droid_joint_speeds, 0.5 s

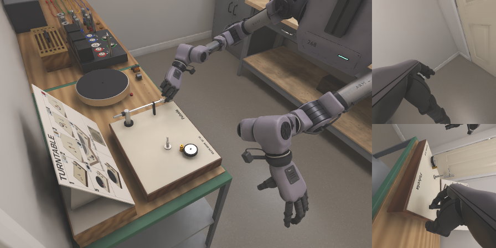R joints -8 47 111 56 -39 -58, 518 -424 974, 60 -24 -77, 51 85 13, 18, tips 15 24 124, 22 69 125, 5 44 74, -11 41 66, -27 38 59. L joints 41 -19 71 -54 -106 75, 592 221 1058, 1 0 -100, -15 -99 0, 96, tips 15 12 123, 26 -105 124, 5 -106 125, -16 -106 122, -40 -102 103. Torso joints 608. Base. Camera 1001 295 1697, -45 -52 -72, -78 63 4

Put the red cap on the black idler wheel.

[-0.01, 0.26, -0.48, 0.21, 0.45, 0.05, 0.80, 0.000, 0.000, 0.000, 0.000, 0.000, 0.000, 0.000, 0.000, 0.000, 0.000, 0.000, 0.000, 0.000, 0.000, 0.003, 0.00, 0.00, 0.00, 0.00, 0.00, 0.00, 0.00, 0.000, 0.000, 0.000, 0.000, 0.000, 0.000, 0.000, 0.000, 0.000, 0.000, 0.000, 0.000, 0.000, 0.000, 0.000, 0.000, 0.000, 0.000, 0.000]
